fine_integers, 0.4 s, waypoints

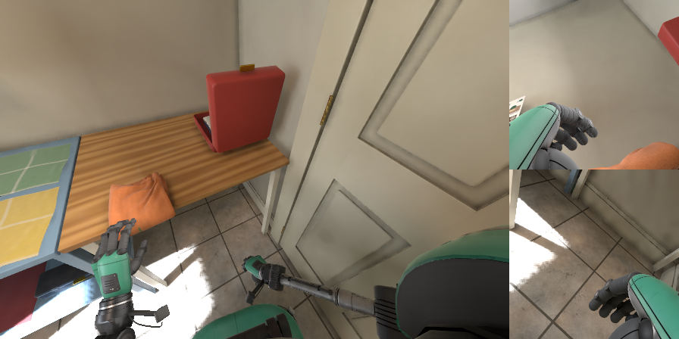R 312 -101 431, -12 4 -99, 91 39 -9, 59, tips 15 10 124, 21 84 126, 4 84 125, -13 85 121, -27 86 109. L 424 207 806, 95 -13 -29, -30 -8 -95, 70, tips 14 -4 124, 21 -89 125, 4 -89 125, -13 -89 122, -27 -91 109. Base. Head -17 38. Camera 144 -26 1280, 66 -23 -71, -29 -96 4
31216,-10141,43111,-16655,-25172,457,5941,1507,965,12431,2113,8401,12552,415,8409,12487,-1261,8469,12143,-2718,8640,10896,42416,20702,80615,-14467,14770,-12146,7043,1445,-377,12445,2129,-8935,12532,365,-8905,12539,-1277,-8937,12173,-2720,-9079,10864,0,0,0,-3010,6599

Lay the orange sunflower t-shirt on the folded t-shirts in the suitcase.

31200,-10184,43141,-16675,-25174,472,5973,1528,947,12420,2110,8419,12552,416,8414,12483,-1264,8452,12142,-2708,8717,10896,43034,19992,79350,-13739,14333,-12381,7044,1451,-385,12447,2124,-8916,12527,370,-8845,12539,-1273,-8880,12172,-2718,-9141,10861,-12,-12,0,-2984,6613
